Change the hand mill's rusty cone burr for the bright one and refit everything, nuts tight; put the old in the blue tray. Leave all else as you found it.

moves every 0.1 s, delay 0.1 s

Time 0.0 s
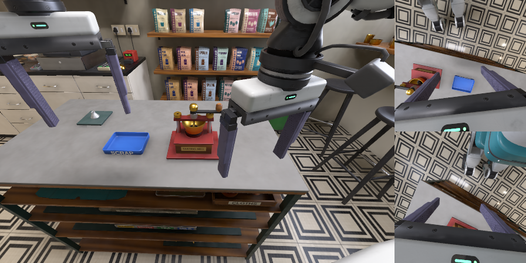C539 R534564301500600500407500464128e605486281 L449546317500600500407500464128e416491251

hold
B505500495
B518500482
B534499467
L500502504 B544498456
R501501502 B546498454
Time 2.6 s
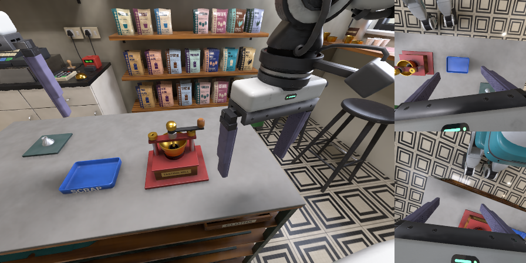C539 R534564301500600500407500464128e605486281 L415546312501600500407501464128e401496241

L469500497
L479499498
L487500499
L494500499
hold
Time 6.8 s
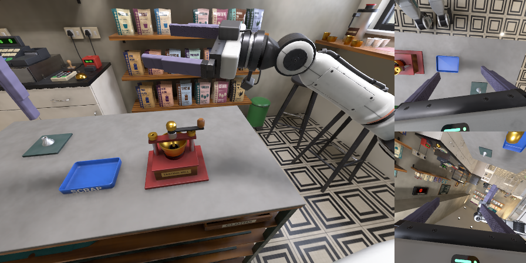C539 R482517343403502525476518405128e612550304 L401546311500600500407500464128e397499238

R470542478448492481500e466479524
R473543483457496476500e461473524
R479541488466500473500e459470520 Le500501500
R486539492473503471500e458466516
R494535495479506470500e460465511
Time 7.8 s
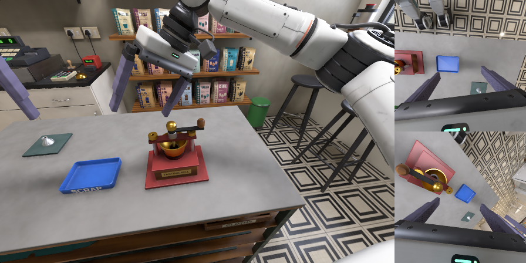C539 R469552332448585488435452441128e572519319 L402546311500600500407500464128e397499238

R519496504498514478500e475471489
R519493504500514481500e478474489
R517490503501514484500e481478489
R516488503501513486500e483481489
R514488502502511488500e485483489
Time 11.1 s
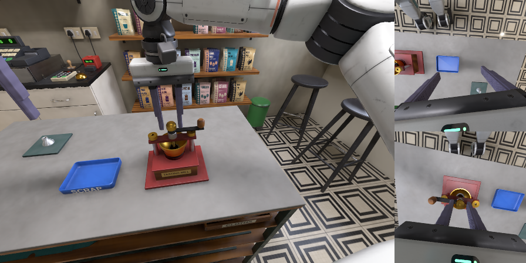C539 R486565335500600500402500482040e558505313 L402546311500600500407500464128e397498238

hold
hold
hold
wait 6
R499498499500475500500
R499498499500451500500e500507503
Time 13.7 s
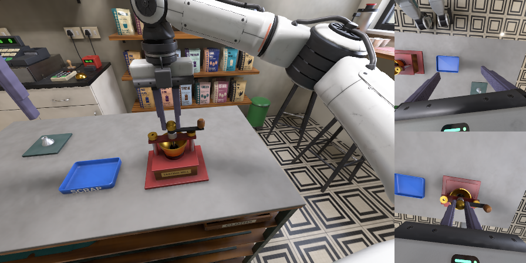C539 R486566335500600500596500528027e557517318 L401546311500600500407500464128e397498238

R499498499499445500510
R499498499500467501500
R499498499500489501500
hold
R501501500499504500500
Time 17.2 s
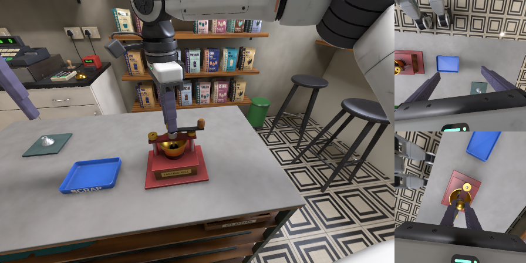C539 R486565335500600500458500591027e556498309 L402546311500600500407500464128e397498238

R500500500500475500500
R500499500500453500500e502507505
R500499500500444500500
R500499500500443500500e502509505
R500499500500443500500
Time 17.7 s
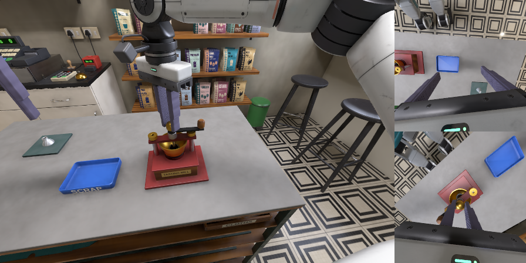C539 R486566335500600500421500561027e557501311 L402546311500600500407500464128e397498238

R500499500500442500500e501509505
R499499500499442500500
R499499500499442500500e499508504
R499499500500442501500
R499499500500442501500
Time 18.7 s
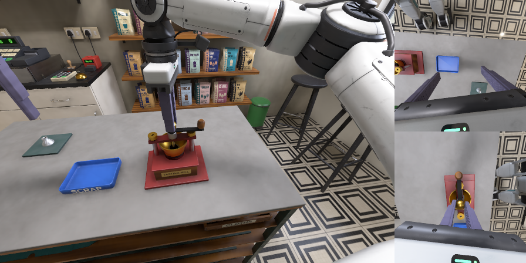C539 R486565335501600500509500400027e557512316 L401546311500600500407500464128e397498238

R498499499499442500500
R498499498499442500500e499505502
R498499498499442501500
R498499498499442501500
R499499498499442500500e499505501
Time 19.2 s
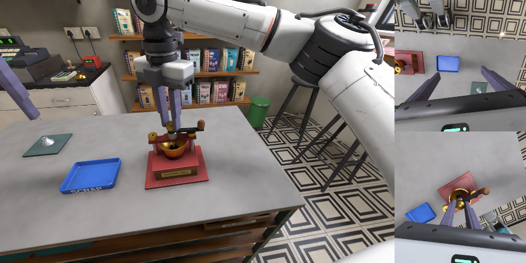C539 R486566335500600500593500464027e557515317 L402546311500600500407500464128e397498238

R499499498499442500500
R499499498499442500500
R499499498499442500500e498505501
R500499498499446500510
R500499498499466500500
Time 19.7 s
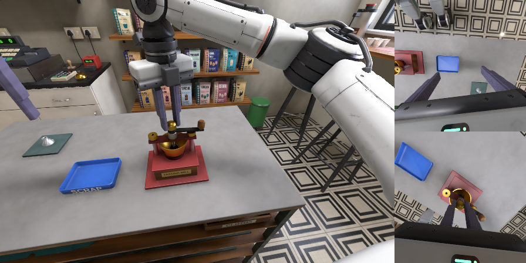C539 R486565335500600500574500567027e556518318 L402546311500600500407500464128e397498238

hold
hold
hold
hold
R500500500500500500500
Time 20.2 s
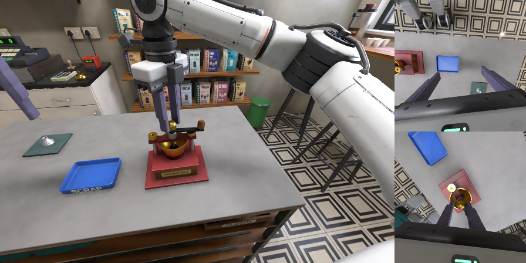C539 R486565335500600500551500586037e556519319 L402546311500600500407500464128e397498238

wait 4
R500501501
hold
R501501500
hold
hold
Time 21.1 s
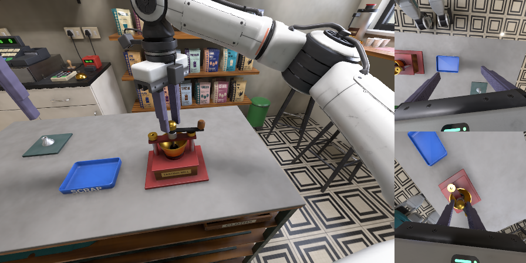C539 R486565335500600500551500586037e556519319 L402546311500600500407500464128e397498238

hold
R500501500500525500500e501496499
R500501500500549500500
R500500500500557500500e502493498
R500500500500558500500
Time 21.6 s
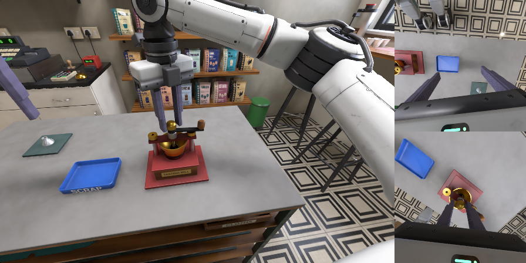C539 R486566335500600500585500553037e557518318 L401546311500600500407500464128e397498238

R500500500500558500500
R500500500500558500500e502493498
R500500500500558499500
R500500500500557499500
R500500500500557500500e501493498
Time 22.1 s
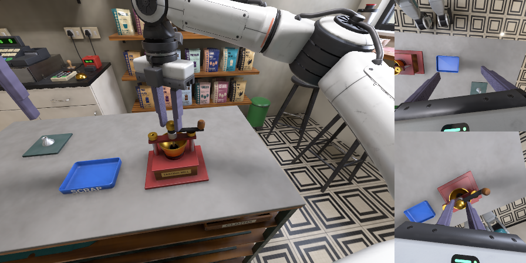C539 R486566335500600500590500457037e557515317 L402546311500600500407500464128e397498238

R500500500500558500500
R500500500500558500500
R500500500500558500500e500492497
R500500500500558499500
R500500500500558499500
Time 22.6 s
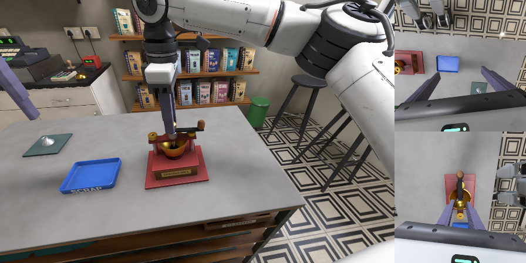C539 R486566335500600500491500400037e558511316 L401546311500600500407500464128e397498238

R500500500500558500500e501491496
R500500500500557500500
R500499500500557500500
R500500500500558500500e500490496
R500500500500558500500
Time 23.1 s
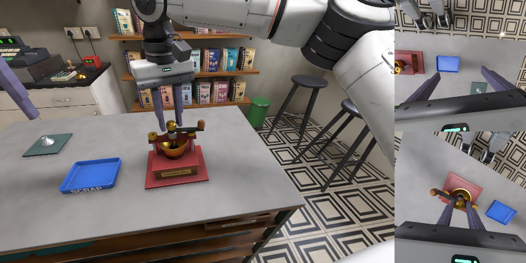C539 R486565335500600500412500453037e558507314 L402546311500600500407500464128e397498238

R500500499500558500500
R500500500500558500500e499490494
R500500500500557500500
R500499500500557500500e498489493
R500500500500554500463
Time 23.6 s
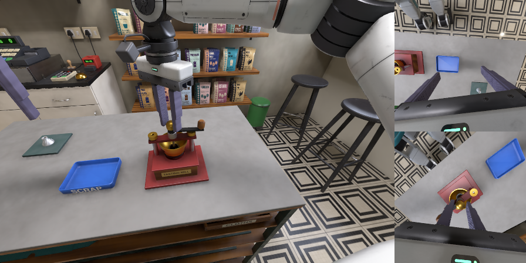C539 R486566335500600500425500567037e557501311 L401546311500600500407500464128e397498238

R500500500500533500500
R500500500500511500500
hold
hold
hold
R500500500500496500500
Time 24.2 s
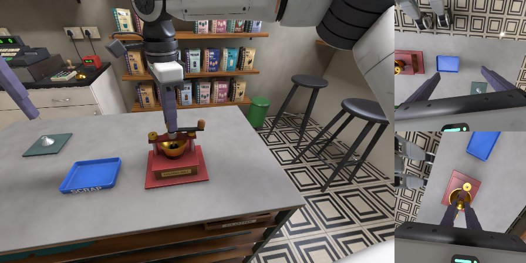C539 R486565335500600500458500591027e557499310 L402546311500600500407500464128e397498238

R500500500500475500500
R500499500500453500500e501507505
R500499500500444500500
R500499500500443500500e501508505
R500499500500443500500
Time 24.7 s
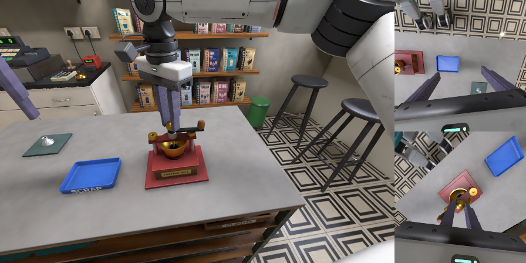C539 R486566335500600500415500552027e557502312 L402546311500600500407500464128e397498238

R500499500500442500500
R500499500500442500500e500508504
R500499500500442500500
R500499500500442500500
R500499500499442500500e499507503
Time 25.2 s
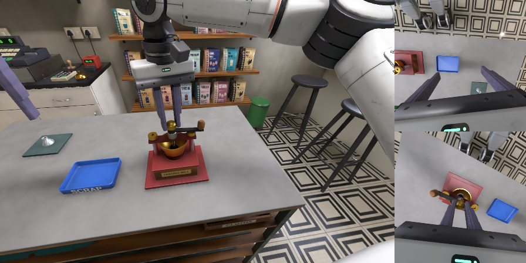C539 R486565335500600500415500447027e558507314 L401546311500600500407500464128e397498238

R500499500499443500500
R500499500500443500500
R500499500500442501500e500506503
R500499499500442500500
R500499499500442500500
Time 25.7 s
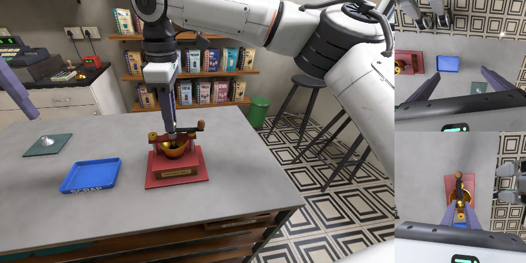C539 R486565335500600500498500400027e558511316 L402546311500600500407500464128e397498238

R500499499499442500500e499506502
R500499499499442500500
R500499499499442500500e499504501
R500499499499442500500
R500499499500442500500
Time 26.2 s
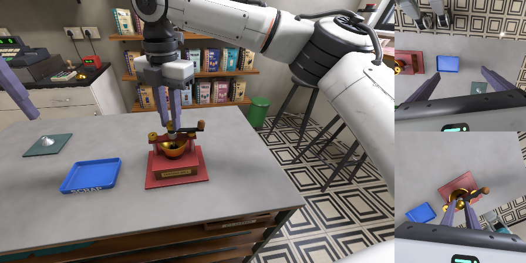C539 R486565335500600500593500464027e557515317 L402546311500600500407500464128e397498238

R500499499500442500500e498506502
R500499499499442500500
R500499499499442500500e499503501
R500499499500446500510
R500499499500467500500
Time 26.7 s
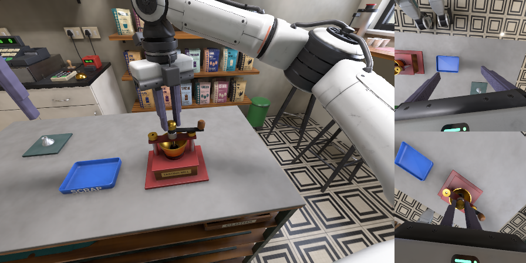C539 R486565335500600500574500567027e557518318 L402546311500600500407500464128e397498238

R500499499499489500500
hold
hold
hold
R500500501500504500500
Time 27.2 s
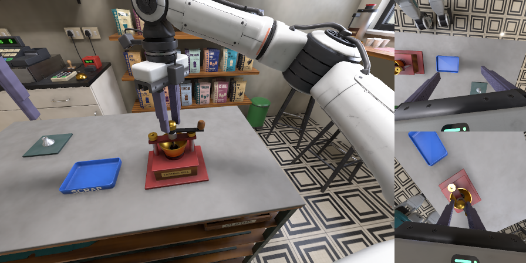C539 R486565335500600500551500586037e556519319 L402546311500600500407500464128e397498238

R500501500500525500500
R500501500500547500500e501496499
R500501500500556499500
R500500500500557499500e500494498
R500500500500557500500
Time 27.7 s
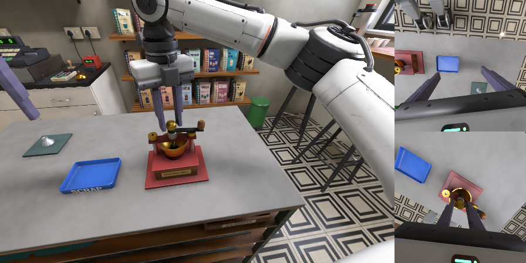C539 R486565335500600500590500543037e556518318 L401546311500600500407500464128e397498238

R501500500501558500500e503493498
R500500500500558500500
R500500500500558500500e501493498
R500500500500558500500
R500500500500558500500
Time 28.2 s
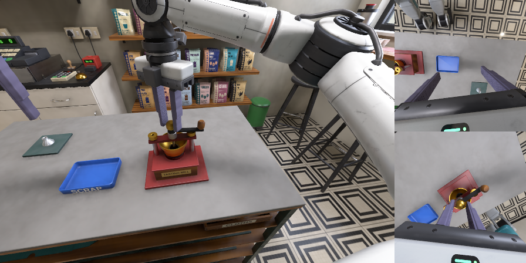C539 R486566335500600500579500439037e557514317 L402546311500600500407500464128e397498238

R500500500500558499500e500491496
R500500500500558499500
R500499500500557500500
R500500500500557500500e501492497
R500500500500558500500
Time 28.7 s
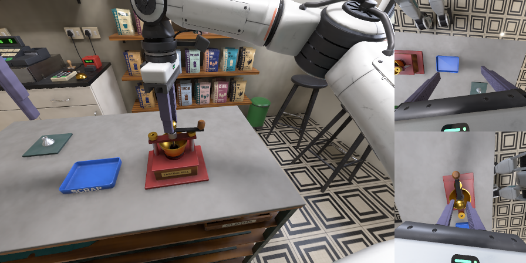C539 R486565335500600500480500402037e558511316 L401546311500600500407500464128e397498238

R500500500500558500500
R500500500500558500500e500491495
R500500500500558500500
R500499500500557500500
R500500500500557500500e499490495
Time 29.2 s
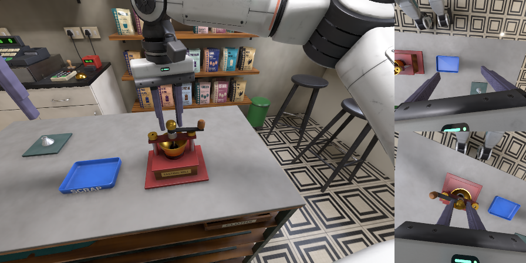C539 R486565335500600500403500474037e558505314 L401546311500600500407500464128e397498238

R500500500500558500500
R500500500500558500500
R500500500500558500500e499489494
R500500500500554500463
R500499500500533500500
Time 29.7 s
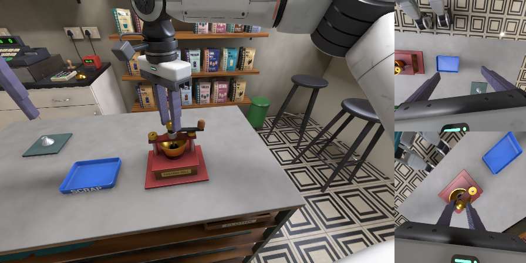C539 R486565335500600500433500575037e557500311 L402546311500600500407500464128e397498238

R500500500500511500500
hold
hold
hold
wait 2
R500500500500475500500
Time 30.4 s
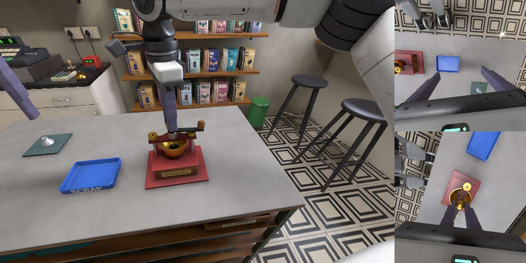C539 R486565335500600500458500591027e557499310 L402546311500600500407500464128e397498238

R500499500500451500500e502507504
R500499500500443500500
R500499500500442500500
R500499500500442500500e501509505
R500499500500443500500
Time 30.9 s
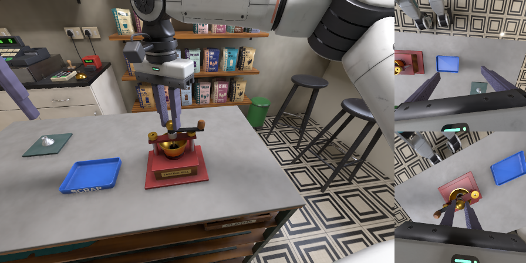C539 R486565335500600500405500532027e557503313 L401546311500600500407500464128e397498238

R500499500499443500500e501507503
R500499500499442500500
R500499500500442500500
R500499500500442501500e502506503
R500499500499442500500
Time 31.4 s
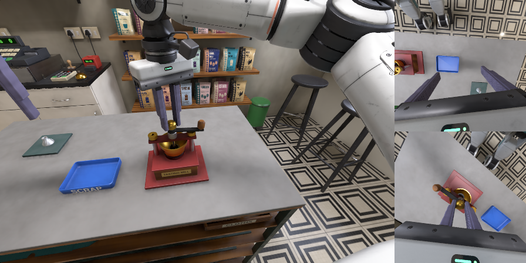C539 R486565335500600500429500430027e558508315 L402546311500600500407500464128e397498238

R500499500500442500500
R500499500500442501500e500507503
R500499499499442500500
R500499499499443500500
R500499499499442500500e500505502
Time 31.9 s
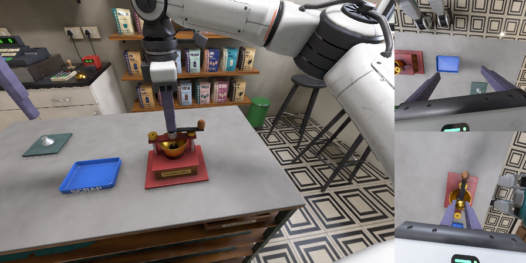C539 R486565335500600500531500405027e557512316 L401546311500600500407500464128e397498238

R500499499499442500500
R500499499499442500500
R500499499499442500500e499505501
R500499499499442500500
R500498499500442500500
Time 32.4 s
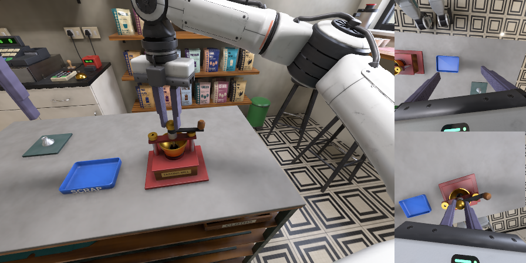C539 R486565335500600500597500474027e557516318 L402546311500600500407500464128e397498238

R500498500500442500500e499503501
R500498500499442500500
R500497499499447500500
R500498500500467500500
hold
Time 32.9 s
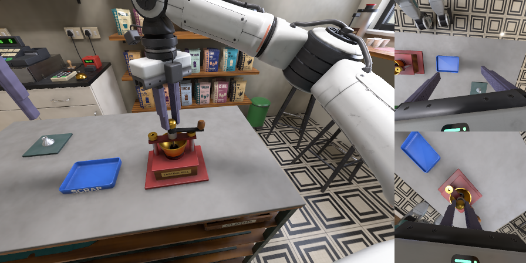C539 R486564335500600500560500580027e556518318 L402546311500600500407500464128e397498238

hold
R500500500500500500500
hold
R500499500
R502492499
R507486498500501500500e506489497
R522488494500503500500e524484496
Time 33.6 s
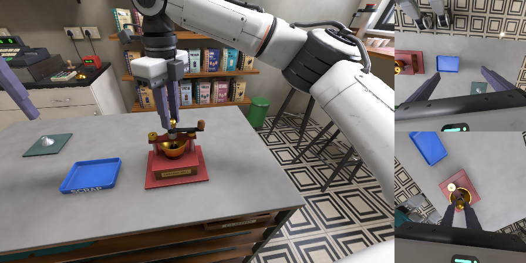C539 R486562335500600500551500586027e556518318 L402546311500600500407500464128e397498238

R537494489500503500500e541490497
R550498486500504500500e552500497
R558502483499505500500e558506494
R560508482499505500500e560511490
R559516483499505499500e557514486
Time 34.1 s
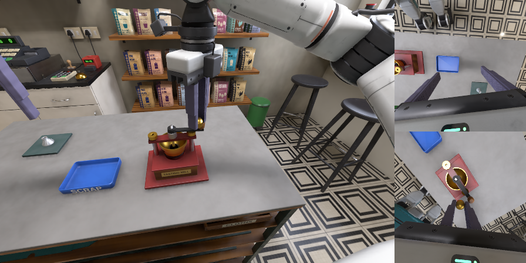C539 R508559329499600501557500582027e579515316 L402546311500600500407500464128e397498238

R553528485499505499500
R546539487499505499500
R536549489499505499500
R526555492499505499500
R517558495499504500500
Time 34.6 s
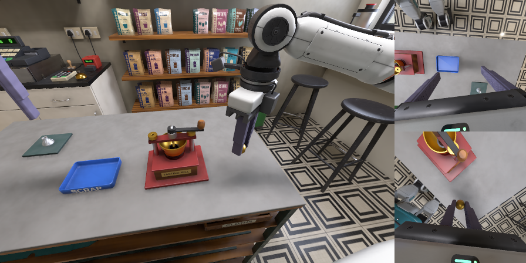C539 R535577321500600500565500576027e607527307 L401546311500600500407500464128e397498238

R510556497500504500500
R505545498
R502533499500502500500
R501522500
R501513500
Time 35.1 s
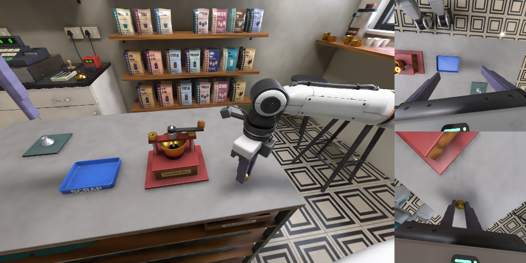C539 R540604320500600499569500572027e613538304 L402546311500600500407500464128e397498238

R500506500
hold
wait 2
R500501500500500500513
hold
hold
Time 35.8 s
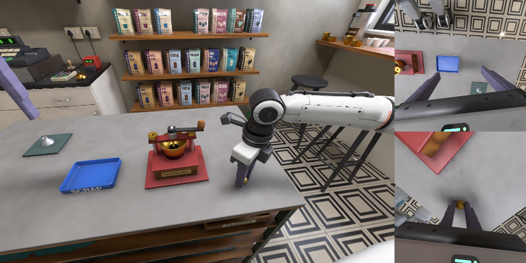C539 R540608320500600500570500572027e614539304 L402546311500600500407500464128e397498238

hold
hold
hold
R499494500500504500500
R499485500500511500500
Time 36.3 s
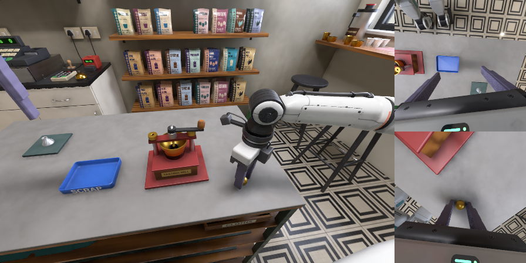C539 R540608320500600500570500571040e614539303 L402546311500600500407500464128e397498238

R499471501500519500500
R498458501500525500500
R494449502500529500497e492480505
R489446503500532500500e486474508
R483447505500536499500
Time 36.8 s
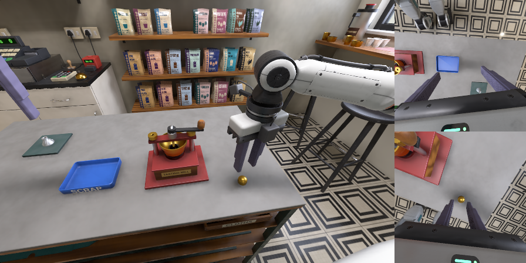C539 R538587321499600500594500534040e612533305 L402546311500600500407500464128e397498238

R475451507500538499500
R466457510500540500500
R458465512500541500500
R452474514500541500500e452474513
R448484515500541500500e450477510
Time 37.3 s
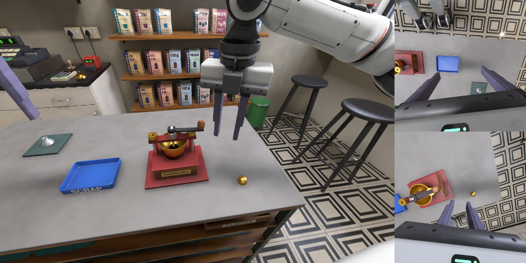C539 R520563325500600499592500461037e594519313 L402546311500600500407500464128e397498238

R447492516501539500500e448483508
R446498516501537500500e447488505
R451500514501534501500e452492502
R461501512501531501500e462494499
R473503509501527501500
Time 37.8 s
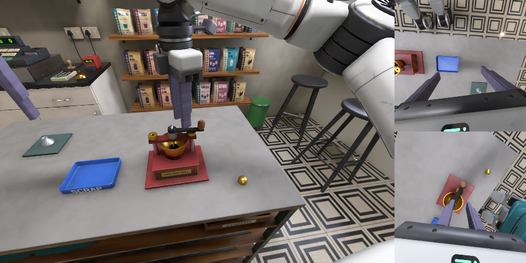C539 R492559333501600499545499411037e565510316 L402546311500600500407500464128e397498238

R484505505501522501500
R493505503501514500500
R497503502500506500500
hold
hold
